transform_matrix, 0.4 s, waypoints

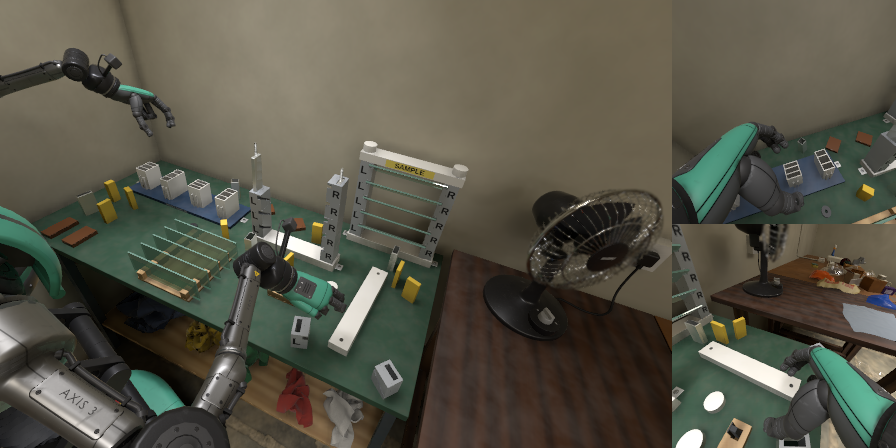R 509 -359 120, 44 14 -89, 30 -95 0, 69, tips 15 5 124, 24 89 125, 6 89 125, -10 40 66, -22 39 60. L 518 300 319, 15 -42 -89, -94 -34 0, 65, tips 15 -6 124, 24 -86 125, 6 -87 125, -10 -41 66, -22 -39 59. Base. Camera 121 -642 721, 65 45 -62, 63 -77 10
right matrix: 0.845 0.299 0.443 0.509 0.266 -0.954 0.137 -0.359 0.464 0.002 -0.886 0.120; gripper: 0.069; thumb: 0.015 0.005 0.124; index: 0.024 0.089 0.125; middle: 0.006 0.089 0.125; ring: -0.010 0.040 0.066; little: -0.022 0.039 0.060
left matrix: 0.302 -0.941 0.151 0.518 -0.842 -0.337 -0.420 0.300 0.447 0.000 -0.895 0.319; gripper: 0.065; thumb: 0.015 -0.006 0.124; index: 0.024 -0.086 0.125; middle: 0.006 -0.087 0.125; ring: -0.010 -0.041 0.066; little: -0.022 -0.039 0.059
base: 0.000 0.000 0.000

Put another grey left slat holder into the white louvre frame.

right matrix: 0.875 -0.152 0.459 0.488 -0.132 -0.988 -0.075 -0.470 0.465 0.005 -0.885 0.107; little: -0.021 0.039 0.060
left matrix: 0.302 -0.941 0.151 0.518 -0.842 -0.338 -0.420 0.300 0.446 0.000 -0.895 0.319; gripper: 0.066; index: 0.024 -0.087 0.125; middle: 0.006 -0.088 0.125; little: -0.021 -0.039 0.059
